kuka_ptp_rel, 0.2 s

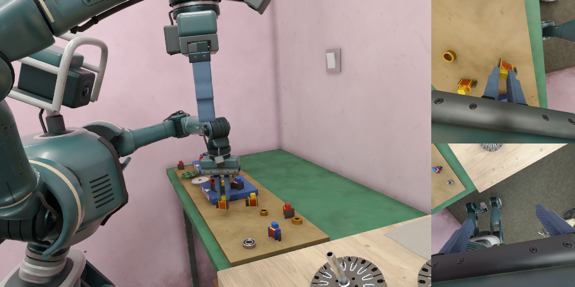R joints -15 144 42 77 -40 111 -155, 385 -298 410, 0 0 -100, 0 -100 0, 110. L joints 93 46 -87 114 -86 94 -37, 407 169 81, 0 0 -100, -96 26 0, 14. Torso joints 325. Base. Camera 389 -768 465, 1 97 -23, 99 -3 -10

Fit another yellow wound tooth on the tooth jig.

L: PTP_REL {A1 1.06, A2 2.45, A3 1.39, A4 -0.96, A5 1.37, A6 1.87, A7 -11.14}
L: GRIP(0.0)
